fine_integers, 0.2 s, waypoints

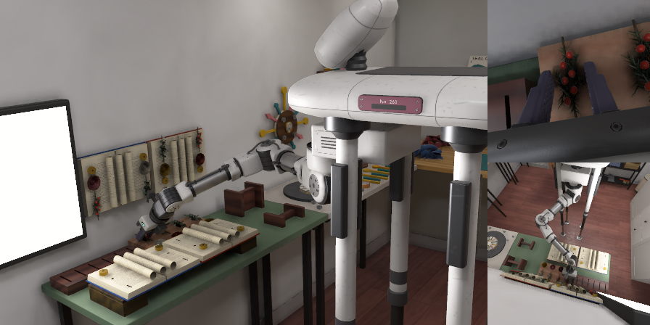R 920 121 48, 70 0 -72, 0 -100 0, 34. Base. Camera -456 1153 723, 64 -73 -25, -76 -65 -5
91964,12137,4840,-29099,70,-11805,3438,0,0,0

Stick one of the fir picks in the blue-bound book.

91964,12137,8840,-29100,84,-11791,3211,-53,-35,-1
